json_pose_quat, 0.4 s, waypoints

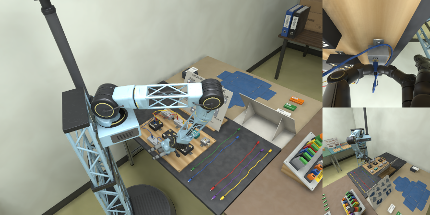R 328 125 60, -23 64 -73, -94 -34 0, 6, tips 0 -18 157, 30 107 170, 0 12 159, -30 107 170. Camera 100 -960 1393, 17 74 -66, 94 -32 -11
{"arm": {"position": [0.328, 0.125, 0.060], "rotation": [0.209, -0.764, 0.533, 0.299], "gripper": 0.006, "thumb": [0.000, -0.018, 0.157], "index": [0.030, 0.107, 0.170], "middle": [0.000, 0.012, 0.159], "ring": [-0.030, 0.107, 0.170]}}

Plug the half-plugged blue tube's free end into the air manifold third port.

{"arm": {"position": [0.326, 0.124, 0.050], "rotation": [0.208, -0.763, 0.533, 0.299], "gripper": 0.000, "thumb": [0.000, -0.005, 0.150], "index": [0.030, 0.095, 0.175], "middle": [0.000, -0.007, 0.148], "ring": [-0.030, 0.095, 0.177]}}
